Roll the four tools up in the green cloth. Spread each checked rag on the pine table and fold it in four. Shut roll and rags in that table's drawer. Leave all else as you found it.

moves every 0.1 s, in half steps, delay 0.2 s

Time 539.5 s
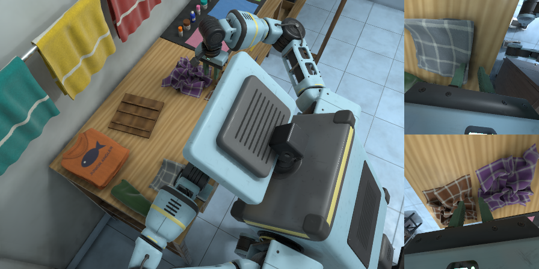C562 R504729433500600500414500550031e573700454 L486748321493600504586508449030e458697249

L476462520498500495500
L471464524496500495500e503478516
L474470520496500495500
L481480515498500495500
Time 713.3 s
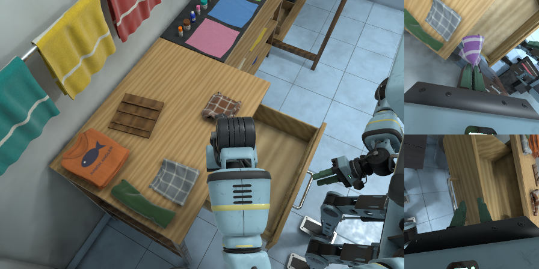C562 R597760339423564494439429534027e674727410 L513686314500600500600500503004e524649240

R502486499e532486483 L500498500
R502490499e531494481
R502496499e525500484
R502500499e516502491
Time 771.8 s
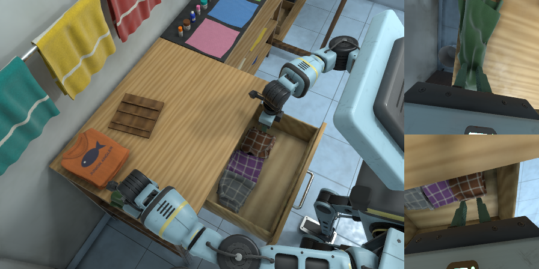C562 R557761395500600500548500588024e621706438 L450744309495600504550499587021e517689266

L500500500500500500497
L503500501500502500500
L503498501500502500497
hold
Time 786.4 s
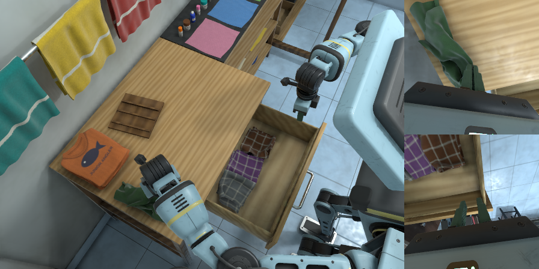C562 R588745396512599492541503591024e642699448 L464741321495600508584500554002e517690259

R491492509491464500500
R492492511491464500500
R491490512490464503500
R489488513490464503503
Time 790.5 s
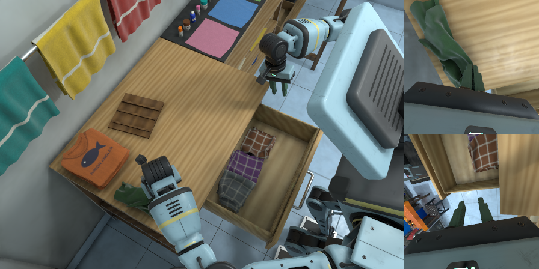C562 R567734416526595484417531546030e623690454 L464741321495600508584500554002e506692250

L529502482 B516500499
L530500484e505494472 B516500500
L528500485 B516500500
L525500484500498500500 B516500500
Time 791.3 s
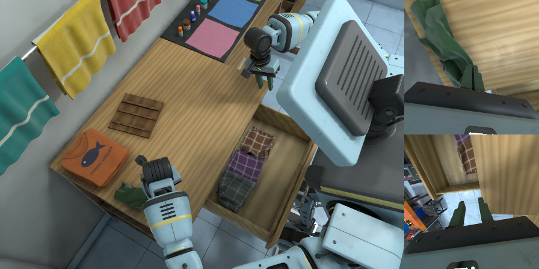C562 R555734423526595484417531546030e611690461 L464741321495600508584500555002e497692245

L518500490 B511500500
L516500491 B509500500
L513500491 B507500500
L512498493 B506500500
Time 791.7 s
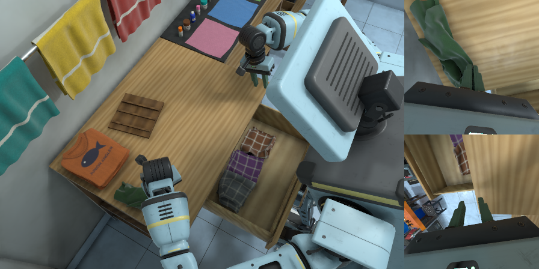C562 R550734425527595484417531546030e607691463 L464741321495600508584500555002e494692244

L509500495 B504500500
B503500500
L502500499
hold
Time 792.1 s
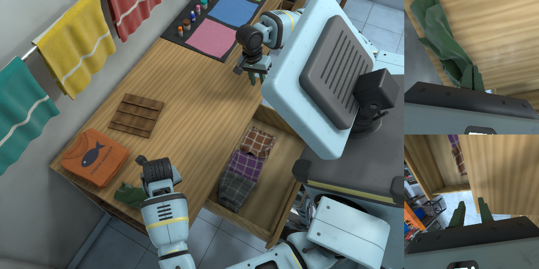C562 R549734426526595484417531546030e605691464 L464741321495600508584500555002e493692244

hold
hold
hold
L494498497499490498500
L486496492497482499500
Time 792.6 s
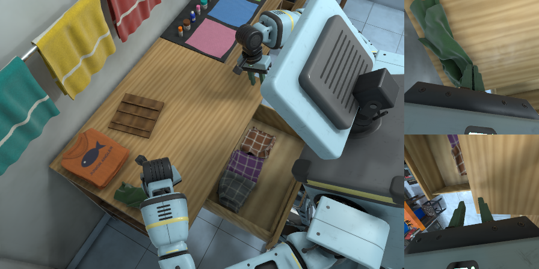C562 R549734426526595484417531546030e605691464 L464741321495600508583500555002e492692244

L477494487497480499500
L471494484496478497500
L470494482495478498500
L473496483495478498500
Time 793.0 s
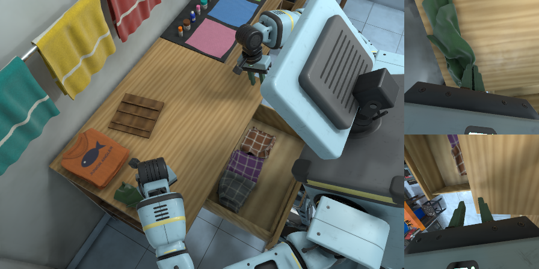C562 R549734426526595484417531546030e605691464 L459740318495600505573500568002e492691245

L475502484494480501500
L475508484492482502500
L476512486492484502500
L476516486492484502500
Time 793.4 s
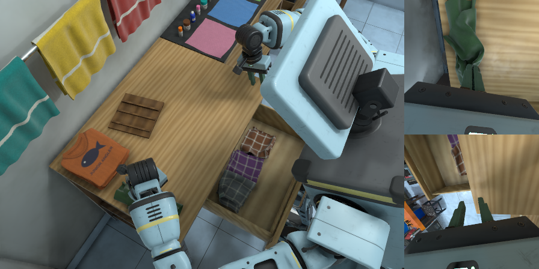C562 R549734426526595484417531546030e605691464 L454740315495600500564504577002e491691246

L479518486490482503500
L480516488491482505500
L485512490493482504500
L491510491492484502500
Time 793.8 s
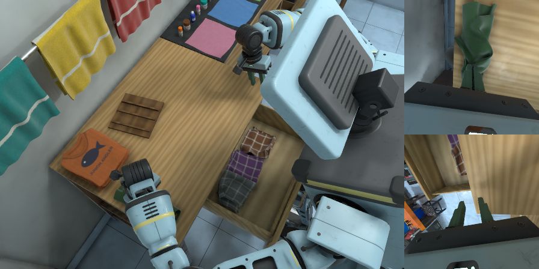C562 R549734426526595484417531546030e605691464 L449744311493599491551511585002e491692249

hold
L500500500498498501500
hold
hold
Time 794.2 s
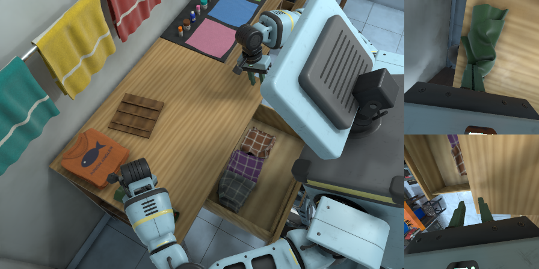C562 R549734426526595484417531546030e605691464 L448745311493599488546514587002e490692250

hold
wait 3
L498502501500500500512
hold
L500500500
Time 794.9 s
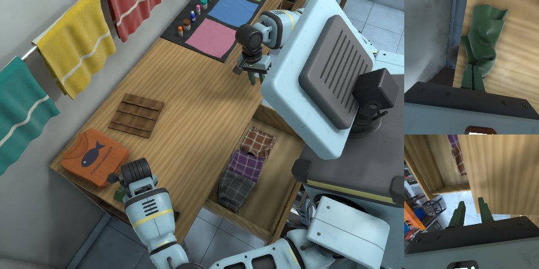C562 R549734426526595484417531546030e605691464 L448745311493599488546514587010e490692250

hold
L499498498500498500512
L498498496
L496494493502500499503
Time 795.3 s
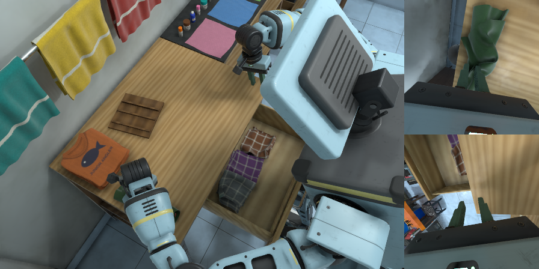C562 R549734426526595484417531546030e605691464 L448745310493599488546514588026e490692250

L493486492507502496500
L491480491511500494500
L490476490510500492500
L490476490510500492505
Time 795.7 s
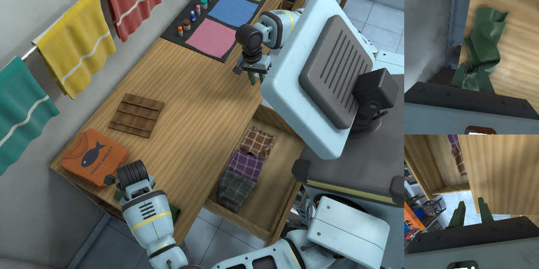C562 R549734426526595484417531546030e605691464 L446741309496600493546508588029e491692248

L492480493511500494500
L494486497509500495500e502490492
hold
hold
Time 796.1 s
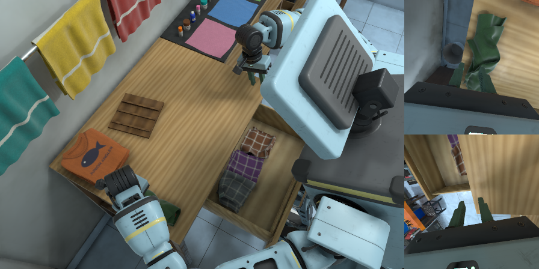C562 R549734426526595484417531546030e605690464 L445738307500600500547500589034e491690247

hold
L500502500500516500500
L498502501500532500500
L496502500500536500500
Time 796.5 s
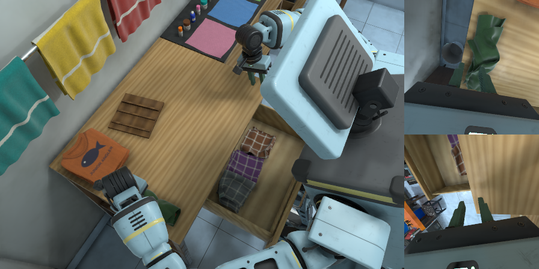C562 R549734426526595484417531546030e605690464 L445738307500600500551500586034e491690247

L493502499500538500500
L490502499500538500500
L487502498500536500500
L486504499501536502500
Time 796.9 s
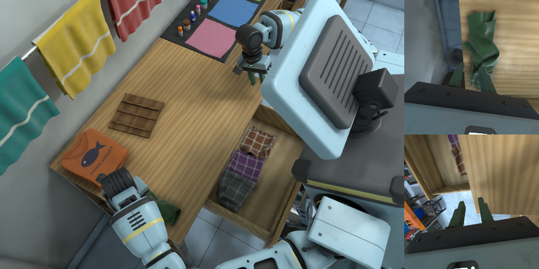C562 R549734426526595484417531546030e605690464 L443738307500600500573500568034e491690247

L486504499499536503500
L486504499498536501500
L486504499500538500500
L487506500500538500500e498492505
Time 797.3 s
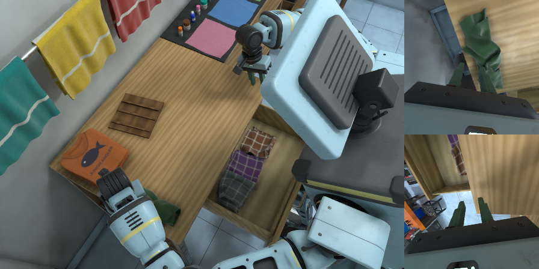C562 R549734426526595484417531546030e605690464 L440739307500600500591500542034e490690249

L487506500500536500500
L488504500500536500500
L489506501500536500500
L491508500500536500500
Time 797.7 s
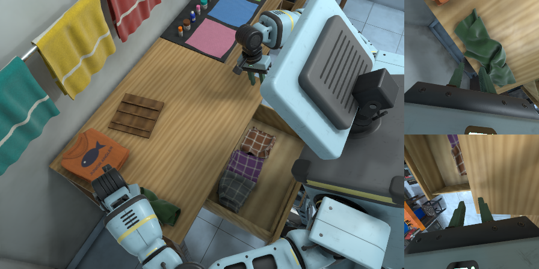C562 R549734426526595484417531546030e605691464 L437740307500600500599500515034e490689251

L493508499500536500500
L496506500499534503500
L496508502499528503500
L496512502500526500500
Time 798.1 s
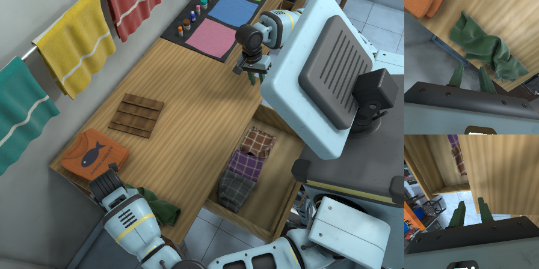C562 R549734426526595484417531546030e605691464 L435742307500600500600500491034e489690252

L497514504500528500500
L497512504500528500500
L496512502500526500500
L498512501500526500500
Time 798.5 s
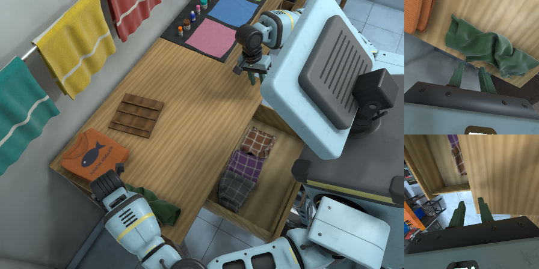C562 R549734426526595484417531546030e605691464 L435744307500600500596500471034e489691253

L498510501500528500500
L498508501500528500500
L500506500500524500500
L500502500500514500500
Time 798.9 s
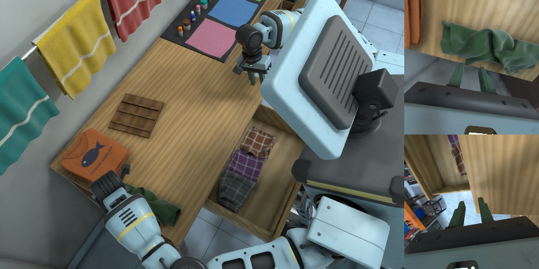C562 R549734426526595484417531546030e605691464 L434747308500600500586500449034e489692254

hold
hold
hold
L497508499
L496514500
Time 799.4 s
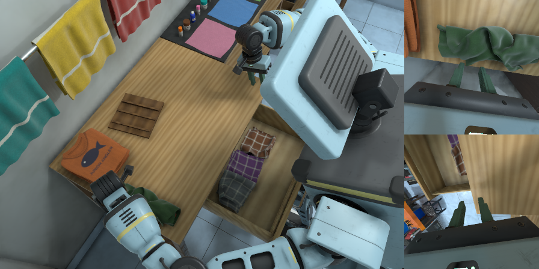C562 R549734426526595484417531546030e605691464 L434747308500600500584500446034e489693254

L496520500e498500505
L496522500
L496520500
L500520500
